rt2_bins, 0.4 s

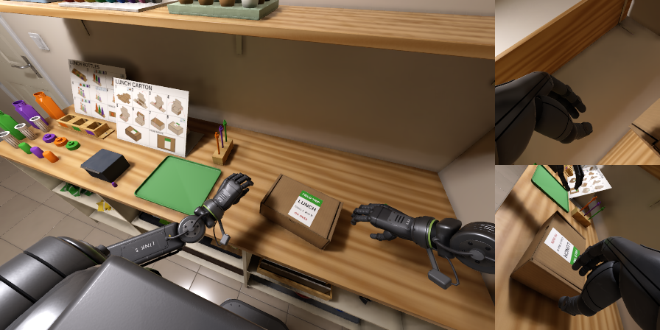R 423 -192 161, 19 13 -97, 37 91 19, 40, tips 13 13 104, 18 66 105, 3 66 106, -11 66 102, -23 68 92. L 436 145 163, 82 -28 -50, -44 25 -86, 15, tips 13 -25 105, 18 -53 105, 4 -52 105, -10 -53 102, -23 -55 91. Base. Head 21 48. Camera 125 27 635, 62 24 -74, 36 -93 0

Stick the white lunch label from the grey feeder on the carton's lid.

0 128 127 128 129 127 127 127 128 128 128 128 128 128 128 128 128 128 128 128 128 128 128 129 128 128 128 128 128 209 128 128 128 128 128 128 128 128 128 128 128 128 128 128 128 128 128 128 128 128
